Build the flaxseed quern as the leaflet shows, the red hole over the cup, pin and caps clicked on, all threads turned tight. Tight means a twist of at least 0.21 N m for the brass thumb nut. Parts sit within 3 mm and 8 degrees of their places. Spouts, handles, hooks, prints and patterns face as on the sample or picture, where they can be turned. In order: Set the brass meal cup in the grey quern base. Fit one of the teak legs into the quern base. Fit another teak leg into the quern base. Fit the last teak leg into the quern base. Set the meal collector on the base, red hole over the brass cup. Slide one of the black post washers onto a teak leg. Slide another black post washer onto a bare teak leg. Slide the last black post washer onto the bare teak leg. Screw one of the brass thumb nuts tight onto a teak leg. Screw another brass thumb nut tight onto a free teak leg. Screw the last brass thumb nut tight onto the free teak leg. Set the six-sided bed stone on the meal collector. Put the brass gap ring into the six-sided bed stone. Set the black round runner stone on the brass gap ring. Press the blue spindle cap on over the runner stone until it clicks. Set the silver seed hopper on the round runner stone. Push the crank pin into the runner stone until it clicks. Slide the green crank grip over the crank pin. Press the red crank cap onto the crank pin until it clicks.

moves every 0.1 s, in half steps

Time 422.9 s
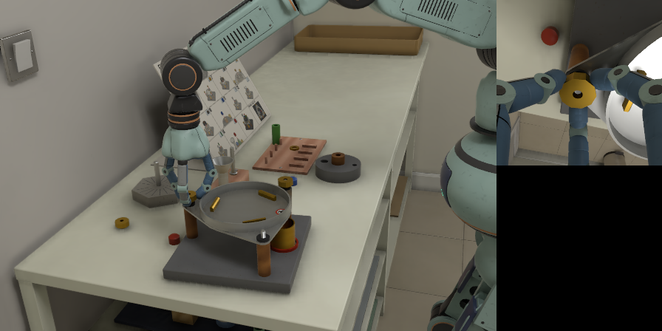C525 R465633506497600500577502437025t500479646i518509645m482509645e545534523

R500500500497606498500
R500502500498608499500
R502502501498606499500i485493492m512487492
R502504501497608501500i482497493m510485493
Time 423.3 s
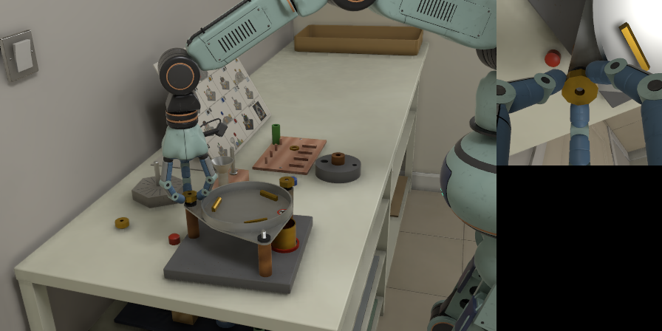C525 R465633506498600500509500400025t500479646i523502645m485509644e545535523

R503504499497608501500i479500492m508488494
R503504499497610501500i477502492m506489495
R501504498499608502500t500516492i479497491m509493495
R497502498499608502500i482493491m512496495
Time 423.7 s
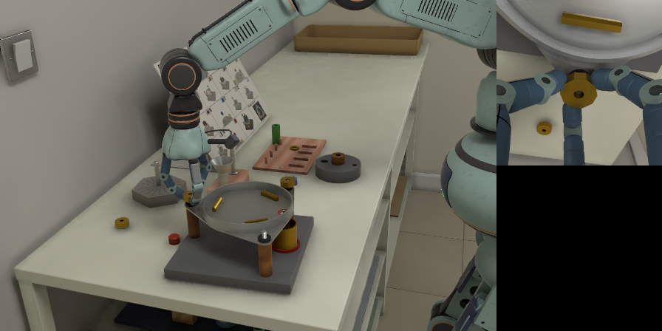C525 R466633507498600500442499418025t500480646i518509646m480503645e545535523

R497502498497608501500i484491491m514497494
R497502498497608501500
R497502498498606499500i484491491m515497494
R497502498498608499500
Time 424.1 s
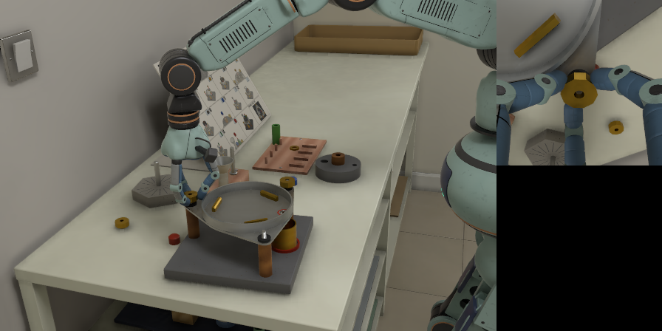C525 R466633507499600500401499486025t500480646i519509646m481505645e545535523

R497502498497606501500i484491491m515498494
R497502498497608501500
R497502498498606499500
R497502498498606499500
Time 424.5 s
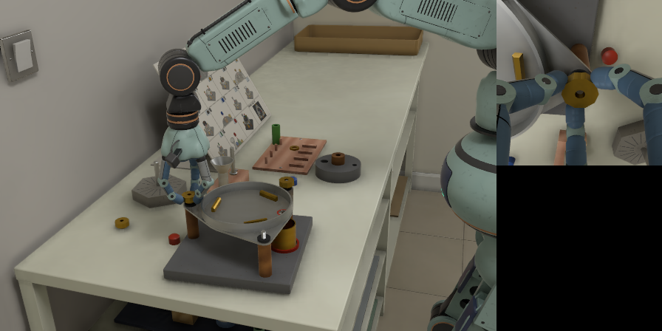C525 R466633506499600500421499561024t500480645i520508646m481506645e544536523

R497502498497608501500i482491491m515498495
R497502501497606501500
R497502501498606499500
R497502501498606499500
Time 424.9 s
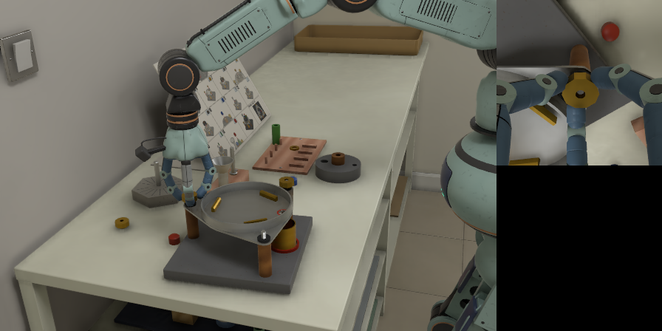C525 R466633506500600500499500600024t500481645i520509646m482507645e544536523

R497502501500608500500
R497502501500608500500
R497504501500608500500
R496504503500606500500i479494490m511493495
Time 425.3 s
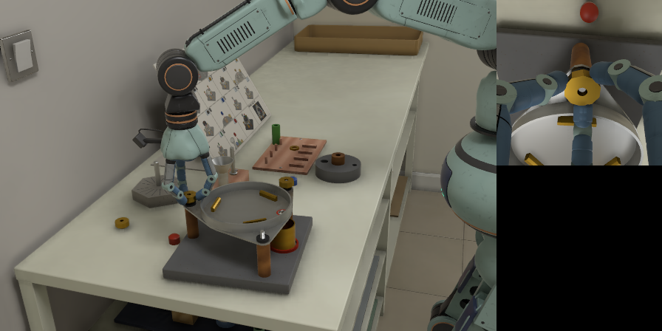C525 R466633506501600500571499570024t500481645i523505646m488512644e544536522

R496504503499600502500t501513494i477496490m507491496
R498506503499564502500t501513493i476498489
R499504502501524503500
Rt501513494i478493490m513495495
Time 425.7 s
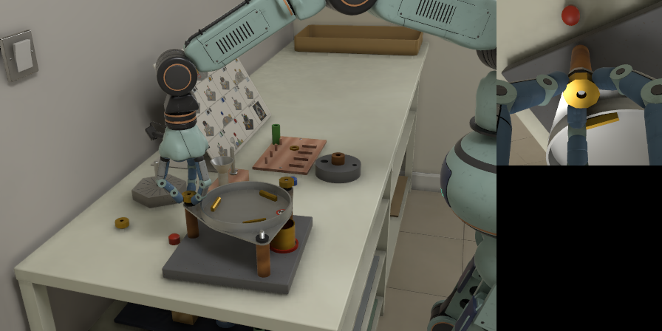C525 R465633507500600500592500538024t500481645i520510646m482508645e544537523

hold
R503500499500498500500t501509496i484493493m511497496
R503488499500492500500t500503499i494498498m504499499
R503476499500478500500t500499500i501501500m499500500
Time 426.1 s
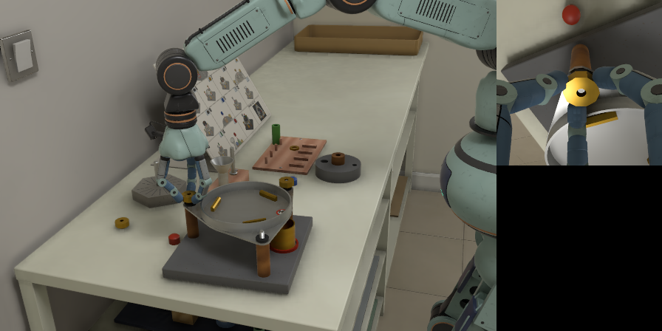C525 R465633507500600500592500540025t500481646i520510646m482508645e544536523

R501476498500442500500m499501500
R501484498500408500500t500500499
R500498500500394500500t500498500m498502500
R499502502500394500500t500497501m498502501
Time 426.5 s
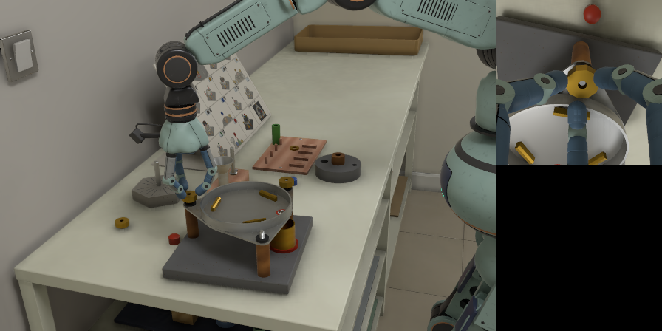C525 R465630506500600500554500584027t500480645i521511646m481509645e545535523

R499500502500392500500t500496501i500501500m498503501
R502500501500394500500t500497501
R502500501500392500500i501501501
R500500500500390500500
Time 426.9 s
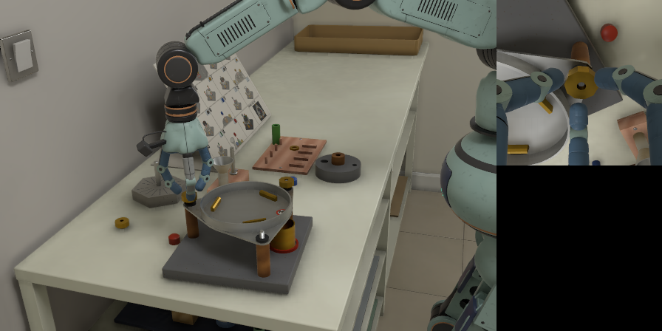C525 R465630507500600500467500594032t500476646i521512646m479511646e545534523

R498500499500392500500t500499500
R500500500500392500500
R500500500500392500500m500501500
R499500502500392500500
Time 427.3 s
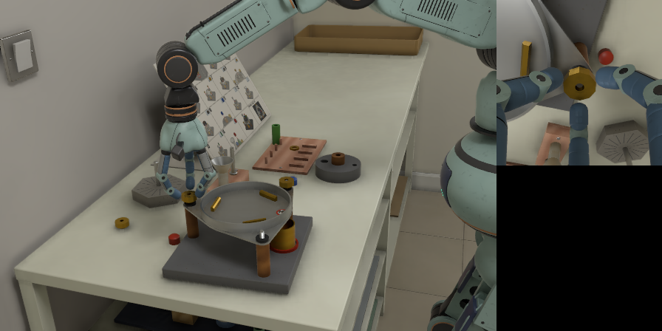C525 R465630506500600500408500540033t500475646i522512647m479512646e545534523

R499500502500394500500
R500500500500392500500
R500500500500392500500
R500500500500392500500
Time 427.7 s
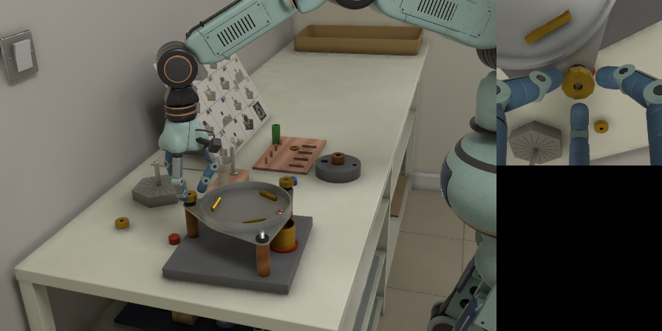C525 R465630507500600500404500470033t500475646i522512647m479512646e545534523

R500500500500394500500
R500500500500392500500
R500500500500390500500
R502500501500394500500
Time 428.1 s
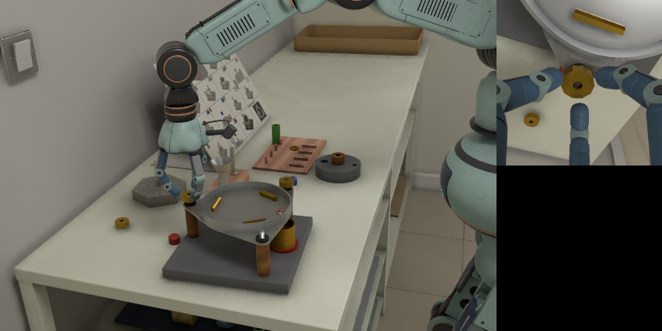C525 R465630507500600500465500406033t500475646i522512647m479512646e545534523

R502500501500394500500
R499500502502394501500
R499500502502390501500
R500500500500390500500
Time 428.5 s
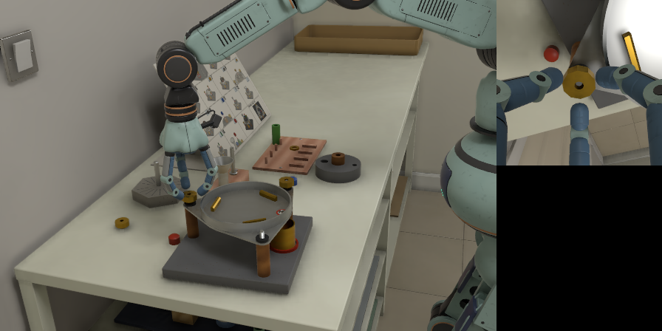C525 R465630507500600500545500410033t500475646i522512647m479512646e545534523

R500500500500394500500
R500500500500394500500
R500500500500392500500
R500502500500396500500i498499499
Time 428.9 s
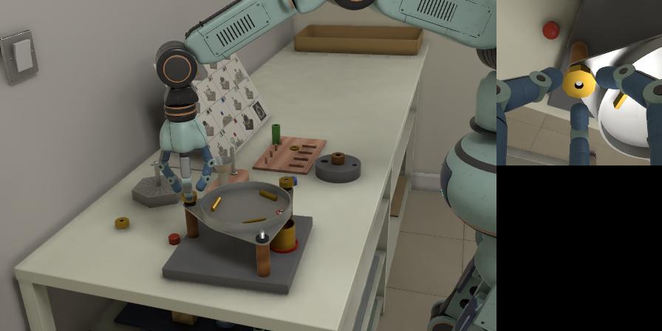C525 R465630507500600500595500470033t500475646i522512647m479512646e545535523

R500512500500420500500t500504499i493496497m505497498
R500520500500452500500t500504500i495497499m504498500
R500516500500484500500i497498501
R500508500500514500500t500499501i501500501m499500501
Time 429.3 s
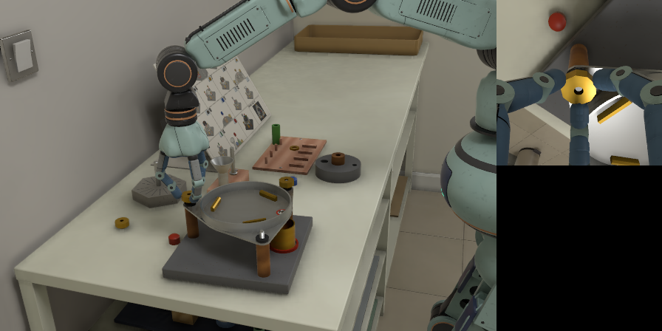C525 R465632507500600500600500499028t500478646i519511646m481511646e544536523

R500508500500554500500t500504498i493496497m507496497
R500504500500586500500t500510495i485492491m514492492
R500502500500602500500t500514493i481490489m517489490
R500502500500606500500t500513494i482491490
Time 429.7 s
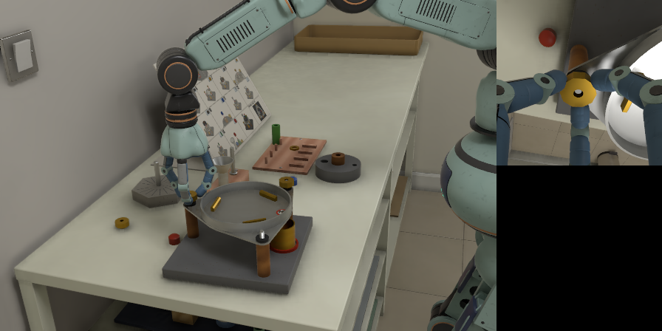C525 R465633507500600500584500446025t500479645i518510645m483511645e544536523

R500500500500604500500
R500500500500604500500t500512495
R500500500500602500500
R500502500500602500500t500510496i484495493m514490493
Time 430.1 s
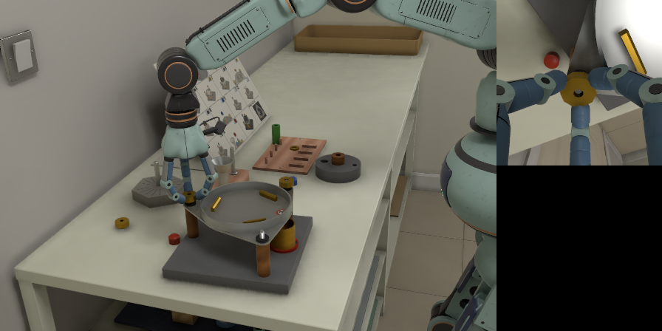C525 R465633507500600500513500401024t500480645i519507645m483511645e544536523

R500502500500604500500t500512495i481496492m516489491
R499502502500604500500
R499500502500602500500i482493491
R499500502500602500500
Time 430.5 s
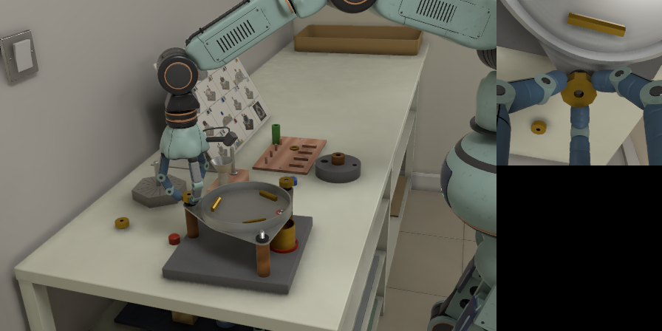C525 R465633507500600500439500421025t500480645i518510645m482511646e544536523

R500500500500604500500
R500500500500602500500
R499500502500604500500
R499500502500604500500
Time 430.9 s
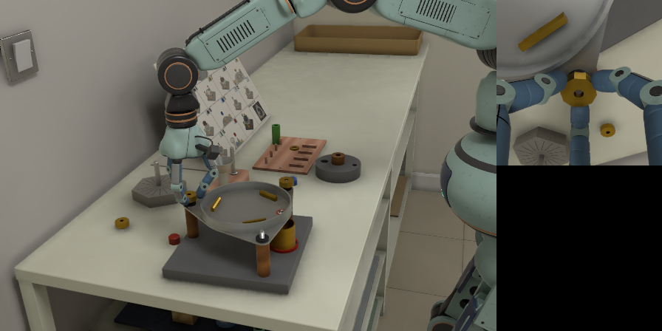C525 R465633507500600500401500486025t500480645i518510645m483511646e544536523

R501502503500604500500
R502502501500604500500
R502500501500604500500
R502500501500602500500
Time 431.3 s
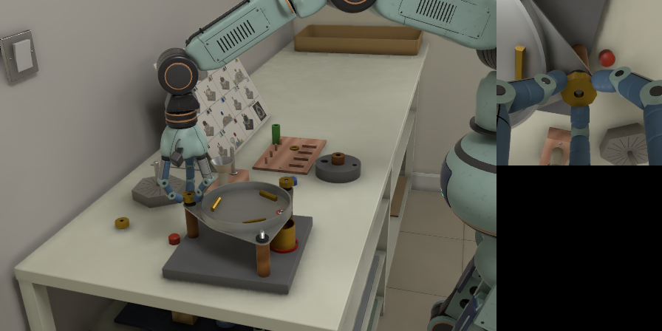C525 R465633507500600500420500560025t500480645i518510645m483511646e544536523

R502502501498604499500
R502502501498604499500
R502500501500602500500
R502500501500602500500
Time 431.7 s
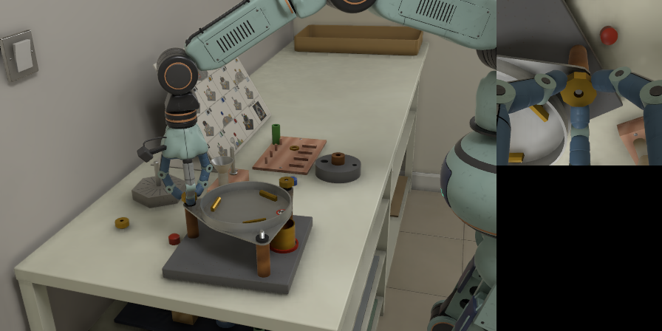C525 R465633507500600500485500599025t500480646i518510645m483511645e544536523

R502502501500604500500
R503502499500602500500
R503500499500602500500
R503500499498604499500
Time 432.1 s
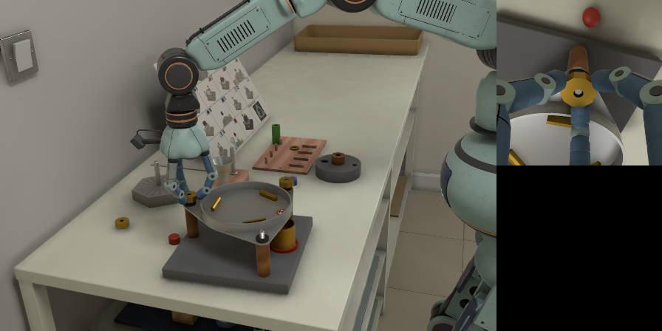C525 R465633507500600500559500581025t500480646i518510645m484511645e544536523

R501502498498602499500
R501502498500596500500i481494490m514488491
R500502500500560500500i480495490m512487492
R500502500500524500500
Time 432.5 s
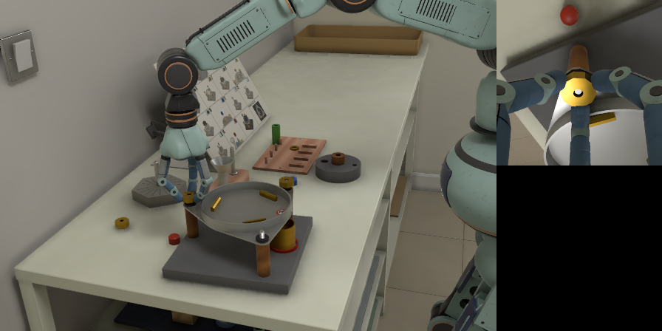C525 R465633507500600500593500538025t500479646i517511645m483511645e544536523

hold
Rt500510495i484494492m514490492
R501498498500498500500t500508496i488495494m512493494
R501490498500490500500t500503499i496498498m504497498
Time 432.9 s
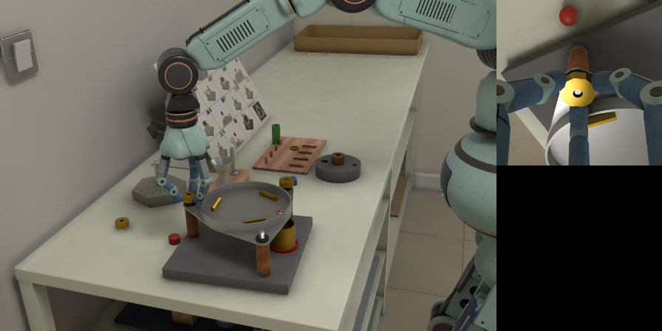C525 R465633507500600500593500538025t500479646i517511645m482510645e544536523

R501480498500478500500t500499500i501501500m499501500
R499480497502444501500t500499500m499501500
R499486497502410501500
R500498500500394500500t500499500i501500500
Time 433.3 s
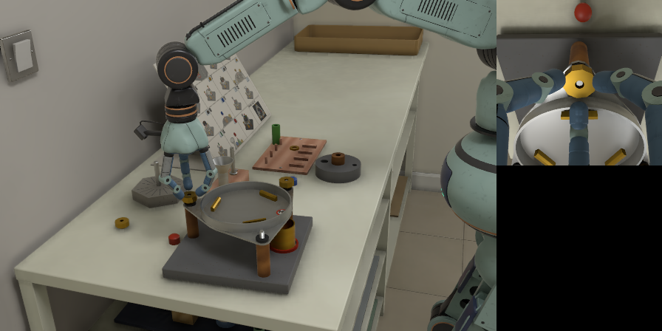C525 R465630507500600500563500577028t500478646i517512645m481511645e545535523

R499500502500392500500t500498501i503500501m498501501
R499500502500392500500
R500500500500392500500m498501501
R500500500500392500500i502501501
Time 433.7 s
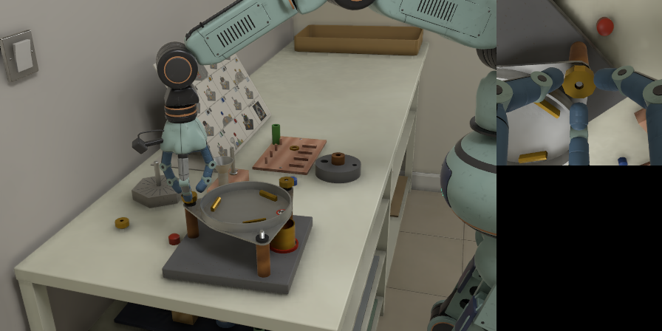C525 R465630507500600500487500599031t500476647i520512646m479512646e545535523

R500500500500390500500m499501500
R500500500500390500500
R500500500500394500500
R500500500500394500500
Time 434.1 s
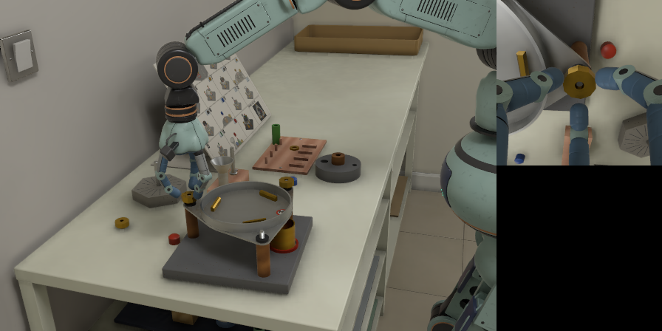C525 R465630507500600500419500559033t500476647i521512647m479512646e545534523

R500500500500392500500
R500500500500390500500
R500500500500392500500
R500500500500392500500
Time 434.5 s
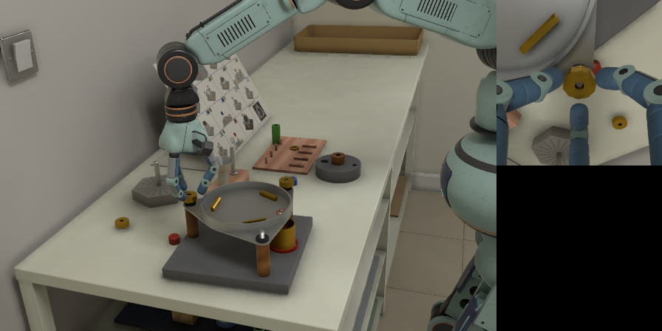C525 R465630507500600500400500491033t500476647i521512647m479512646e545534523

R500500500500392500500
R500500500500392500500
R500500500500392500500
R500500500500390500500
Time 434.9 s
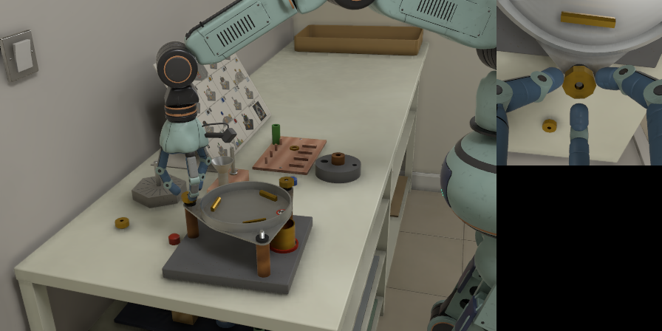C525 R465630507500600500447500415033t500476647i521512647m479512646e545534523

R500500500500392500500
R500500500502392501500
R500500500502392501500
R500500500500390500500
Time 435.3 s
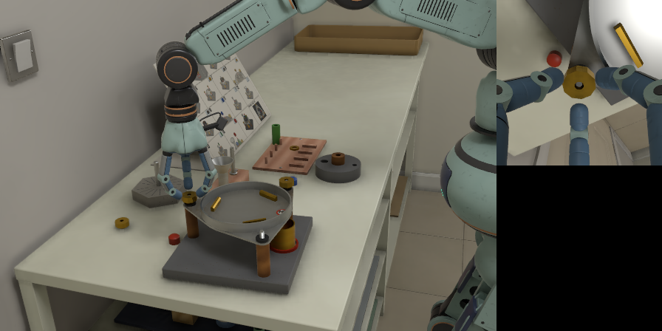C525 R465630507500600500526500403033t500476647i521512647m479512646e545535523

R500502500500396500500t500501500i499499500
R500512500500422500500t500505498i495497498m505497498
R500520500500452500500t500505500i496498500m504498500
R500516500500486500500t500505500i496498500
